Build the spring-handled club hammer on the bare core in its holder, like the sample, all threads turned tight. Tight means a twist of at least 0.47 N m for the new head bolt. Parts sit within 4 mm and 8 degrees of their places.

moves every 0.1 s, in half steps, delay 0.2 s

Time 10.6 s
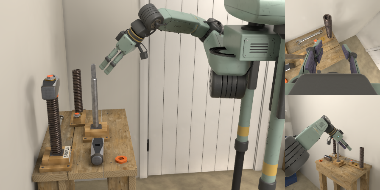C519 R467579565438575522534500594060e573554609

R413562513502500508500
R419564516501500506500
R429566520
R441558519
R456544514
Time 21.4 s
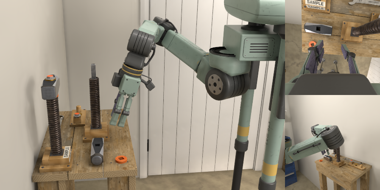C519 R480604499472596499476494597054e518550590

R517538427501474469500
R511534446502482479500
R507530466499488488500
R504528483499494496500
R501524496
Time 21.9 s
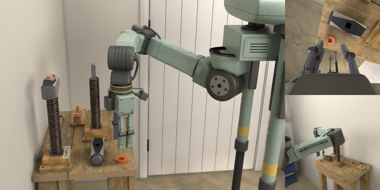C519 R484613481499600501455499589054e499555571

R500514500
hold
hold
R500510500
R498520500
R498528500500500498500
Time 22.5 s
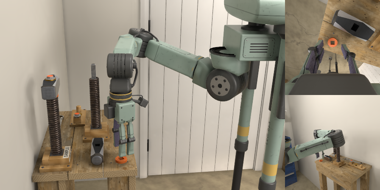C519 R485617480500600500453500588054e497557569

R498528500
R500526500
R500522500
R500512500
hold
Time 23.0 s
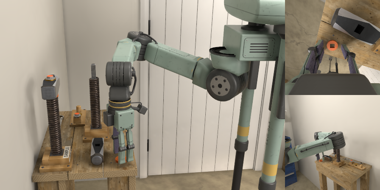C519 R484624480500600500453500588054e496561569

hold
R500500500500500500460
R500500500500500500460
R500500500500500500460
R500500500500500500460
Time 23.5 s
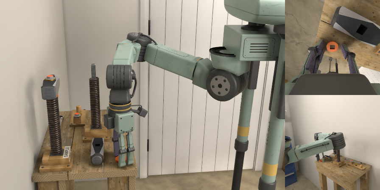C519 R484625480500600500453500588052e496561570

R500500500500500500461
hold
hold
hold
R500488500
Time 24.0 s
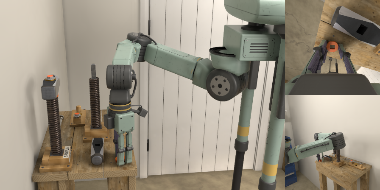C519 R484625480500600500453500588034e496561570

R498470500
R497444507500502500500
R495422515500504500500
R488408531500508500500
R485400542500510500500
